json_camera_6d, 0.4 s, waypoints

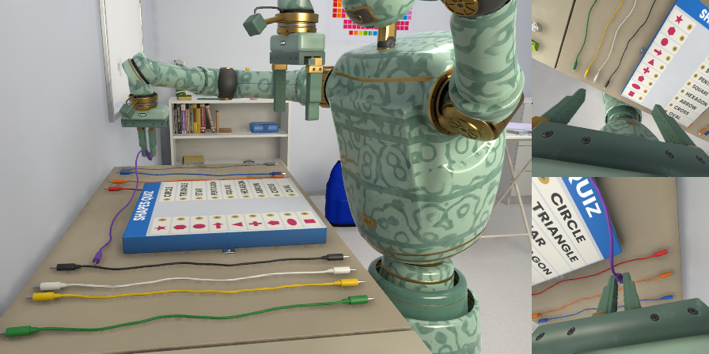R -306 -67 1167, -2 91 41, -100 -1 -1, 11. L 49 -116 759, -1 96 26, -40 -24 88, 110. Base. Camera 359, 1 -97 -26
{"right": {"position": [-0.306, -0.067, 1.167], "rotation": [0.005, 0.415, -0.910, -1.000, -0.014, -0.011], "gripper": 0.011}, "left": {"position": [0.049, -0.116, 0.759], "rotation": [-0.917, 0.100, -0.387, -0.400, -0.243, 0.884], "gripper": 0.110}, "base": [0.000, 0.000, 0.000]}

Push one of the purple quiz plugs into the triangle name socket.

{"right": {"position": [-0.256, -0.060, 1.120], "rotation": [-0.086, -0.001, -0.996, -0.996, -0.031, 0.086], "gripper": 0.000}, "left": {"position": [0.049, -0.116, 0.759], "rotation": [-0.917, 0.099, -0.387, -0.400, -0.242, 0.884], "gripper": 0.110}, "base": [0.000, 0.000, 0.000]}
